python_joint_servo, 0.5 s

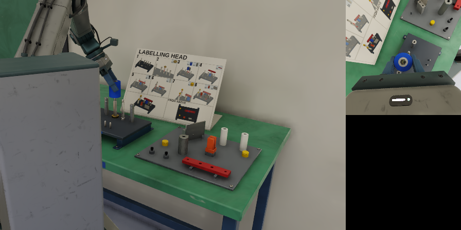R joints 47 40 16 81 -46 69 -66, 463 -448 158, -32 -42 -85, -79 61 0, 44. Torso joints 532. Base. Camera -563 118 497, 72 -60 -36, -62 -78 5
arm.servo_j([0.816, 0.705, 0.274, 1.416, -0.796, 1.205, -1.156])
arm.gripper.move(0.044)
torso.move(0.532)
base.move(0.000, 0.000, 0.000)

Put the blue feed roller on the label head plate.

arm.servo_j([0.808, 0.734, 0.261, 1.433, -0.810, 1.167, -1.126])
arm.gripper.move(0.033)
